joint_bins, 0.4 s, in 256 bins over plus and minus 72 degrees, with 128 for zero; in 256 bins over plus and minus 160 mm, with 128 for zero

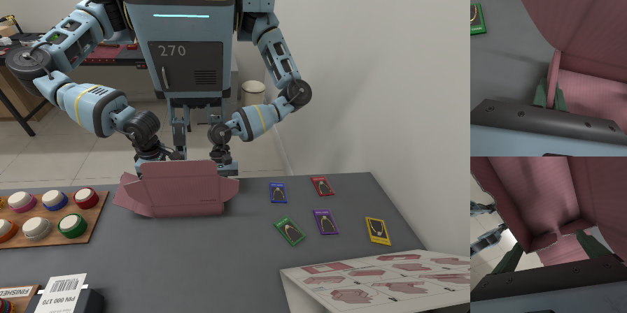R joints 93 25 -101 92 72 -73 -9, 482 -101 827, 7 0 -100, 98 -18 7, 104. L joints 66 27 -83 97 12 -71 79, 527 103 784, 64 0 -77, -1 -100 -1, 9. Torso joints 471. Base. Camera 941 86 1374, -71 9 -69, 10 99 3

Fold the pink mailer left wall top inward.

128 128 128 128 128 128 128 238 128 127 128 127 126 125 129 57 128 128 128 128
